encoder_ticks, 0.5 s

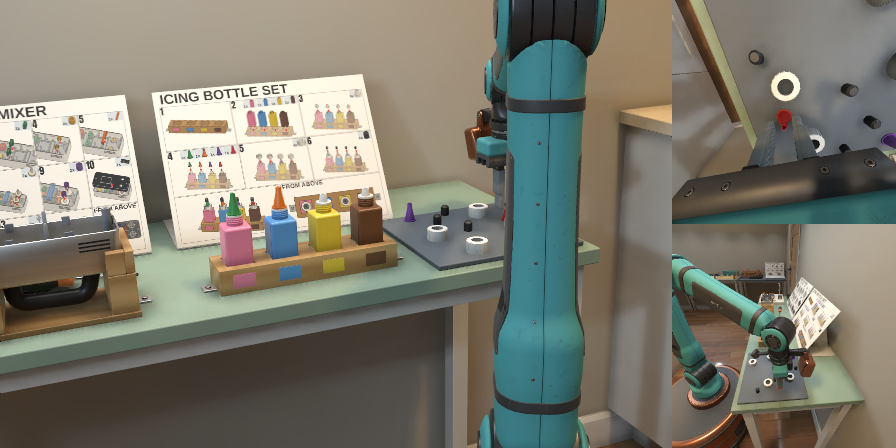R joints 50 -3 115 0 68 -27, 405 -413 49, 0 0 -100, 39 92 0, 23. Camera -494 848 506, 70 -64 -31, -68 -73 -4
2618,2009,3360,2046,2821,1738,23

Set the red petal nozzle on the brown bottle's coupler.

2611,1999,3353,2046,2838,1746,0
